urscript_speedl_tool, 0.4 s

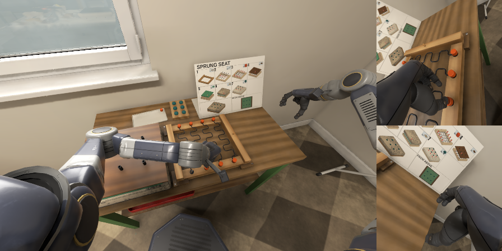R 467 439 463, 0 100 0, -25 0 97, 72, tips 15 3 125, 23 90 126, 6 91 126, -10 40 66, -21 39 60. L 93 552 259, 0 100 0, -68 0 -73, 13, tips 15 -27 124, 15 -67 125, 7 -43 72, -10 -39 65, -21 -39 59. Base. Head 11 50. Camera 610, 0 77 64, 100 0 0

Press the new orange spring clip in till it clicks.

speedl(in_tool([0.002, -0.002, -0.002, 0.00, 0.00, 0.00]), a=5) # right
rq_move(62) # right
set_thumb([0.000, 0.000, 0.000]) # right
set_index([0.000, 0.000, 0.000]) # right
set_middle([0.000, 0.000, 0.000]) # right
set_ring([0.000, 0.000, 0.000]) # right
set_little([0.000, 0.000, 0.000]) # right
speedl(in_tool([-0.001, 0.001, 0.053, 0.00, 0.00, 0.00]), a=5) # left
rq_move(219) # left
set_thumb([0.000, 0.000, 0.000]) # left
set_index([0.000, 0.000, 0.000]) # left
set_middle([0.000, 0.000, 0.003]) # left
set_ring([0.000, -0.003, 0.002]) # left
set_little([0.000, 0.000, 0.000]) # left
set_base([0.000, 0.000, 0.000])
set_head([0.00, 0.00])
